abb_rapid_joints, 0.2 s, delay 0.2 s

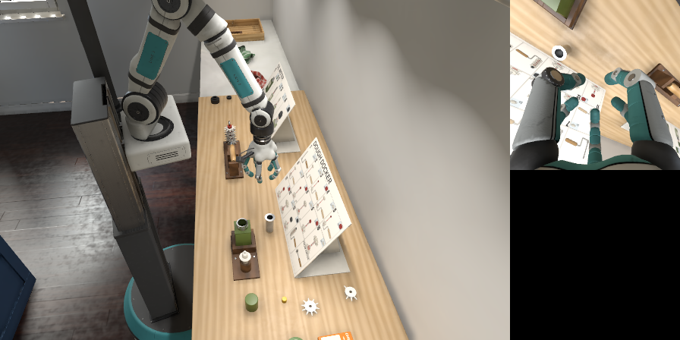R joints 27 19 133 1 28 -86, 396 -167 208, 0 1 -100, 53 84 1, 59, tips 0 -37 146, 36 -12 147, 22 30 147, -22 30 147, -36 -11 147. Torso joints 872. Base. Camera 72 -1038 1059, 24 70 -67, 94 -34 -2
MoveAbsJ [27.0,19.3,133.1,1.4,27.8,-86.0], vmax, fine, tool0;
g_MoveTo 58.7;
Set_thumb [0.0,-37.4,146.4];
Set_index [35.8,-11.7,147.0];
Set_middle [21.8,30.0,146.7];
Set_ring [-22.0,30.4,146.7];
Set_little [-35.8,-11.5,146.7];
Set_torso [872.3];
Set_base [0.0,0.0,0.0];

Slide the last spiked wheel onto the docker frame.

MoveAbsJ [39.0,25.0,123.1,0.3,31.8,-96.8], vmax, fine, tool0;
g_MoveTo 58.8;
Set_thumb [0.0,-37.5,146.4];
Set_index [35.9,-11.8,147.0];
Set_middle [21.9,30.0,146.6];
Set_ring [-22.1,30.4,146.7];
Set_little [-36.1,-11.4,146.8];
Set_base [0.0,0.1,0.0];
